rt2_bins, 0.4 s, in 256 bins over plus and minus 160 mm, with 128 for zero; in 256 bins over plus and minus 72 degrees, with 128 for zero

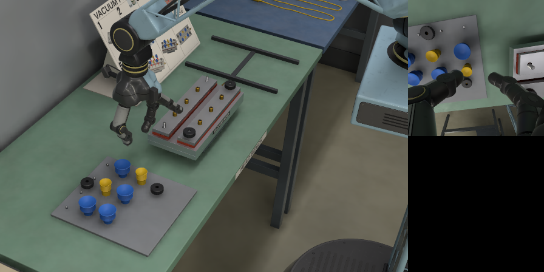R 668 308 135, -1 0 -100, -30 -95 0, 40, tips 0 -33 176, 30 125 157, 0 31 178, -30 125 157. Base. Camera 105 1472 1144, 25 -75 -62, -93 -35 5

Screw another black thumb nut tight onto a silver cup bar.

0 169 173 127 128 128 182 188 128 128 128 128 128 128 128 128 128 128 128 128 128 128 128
